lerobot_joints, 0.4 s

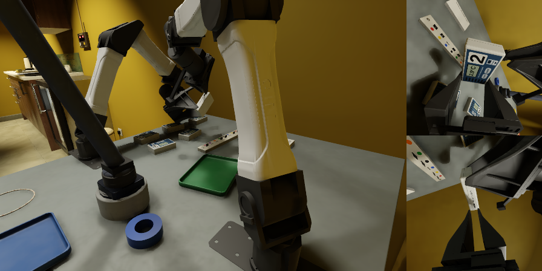R joints 61 21 85 28 132 44, 386 97 973, 85 15 -50, -6 98 18, 15. L joints 2 29 104 75 28 111, 379 117 903, -25 -88 -41, -68 -14 72, 50. Camera -170 -369 1094, 71 60 -36, 64 -77 -4
{"right_j1.pos": 60.9, "right_j2.pos": 20.6, "right_j3.pos": 84.6, "right_j4.pos": 27.6, "right_j5.pos": 132.4, "right_j6.pos": 44.0, "right_grip.pos": 21, "left_j1.pos": 2.2, "left_j2.pos": 28.6, "left_j3.pos": 104.4, "left_j4.pos": 75.0, "left_j5.pos": 27.6, "left_j6.pos": 111.5, "left_grip.pos": 66}

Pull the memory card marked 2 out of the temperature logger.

{"right_j1.pos": 60.6, "right_j2.pos": 22.0, "right_j3.pos": 84.2, "right_j4.pos": 27.6, "right_j5.pos": 132.4, "right_j6.pos": 44.0, "right_grip.pos": 21, "left_j1.pos": 2.2, "left_j2.pos": 28.6, "left_j3.pos": 104.4, "left_j4.pos": 75.0, "left_j5.pos": 27.6, "left_j6.pos": 111.5, "left_grip.pos": 53}
